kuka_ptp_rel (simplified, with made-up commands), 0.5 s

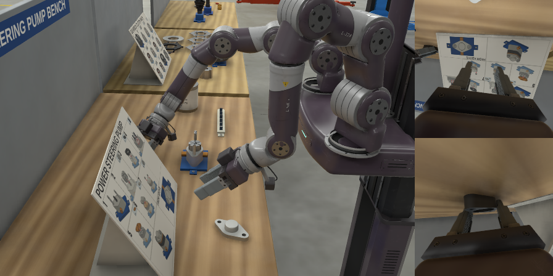R joints 5 74 11 64 -87 -40 42, 652 -101 22, 48 60 -64, -78 63 0, 55. L joints 25 10 48 124 -34 -51 -2, 415 247 149, 75 -13 -65, 17 99 0, 52. Torso joints 867. Base. Camera 392 1104 729, 2 -89 -46, -100 -3 2

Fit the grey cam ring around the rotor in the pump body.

R: PTP_REL {A1 0.14, A2 -2.70, A3 0.64, A4 2.34, A5 0.24, A6 -0.09, A7 -0.47}
R: GRIP(44.8)
L: PTP_REL {A1 -0.12, A2 -0.10, A3 0.06, A4 0.12, A5 0.15, A6 -0.10, A7 -0.06}
